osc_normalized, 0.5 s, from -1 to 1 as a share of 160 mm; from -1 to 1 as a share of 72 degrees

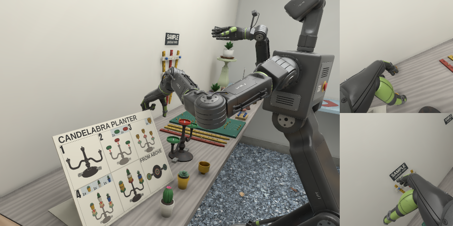R 506 -121 569, 62 75 -24, 78 -61 13, 96, tips 15 -12 123, 21 106 124, 4 106 125, -13 107 122, -28 104 102. L 492 340 198, 7 -26 -96, -95 -30 1, 67, tips 15 -5 124, 23 -87 125, 6 -87 125, -10 -40 66, -21 -39 60. Base. Camera -260 1169 545, 60 -74 -29, -76 -65 9

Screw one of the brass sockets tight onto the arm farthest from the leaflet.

[0.000, -0.002, 0.000, 0.000, 0.000, 0.000, -1.00, 0.000, 0.000, 0.000, 0.000, 0.000, 0.000, 0.000, 0.000, 0.000, 0.000, 0.000, 0.000, 0.000, 0.000, 0.000, 0.512, 0.280, -0.269, 0.116, 0.059, 0.247, -0.29, 0.000, -0.019, -0.001, 0.000, 0.014, 0.001, 0.000, 0.012, 0.000, 0.000, -0.004, 0.003, 0.000, 0.000, 0.000, 0.000, 0.000, 0.000]
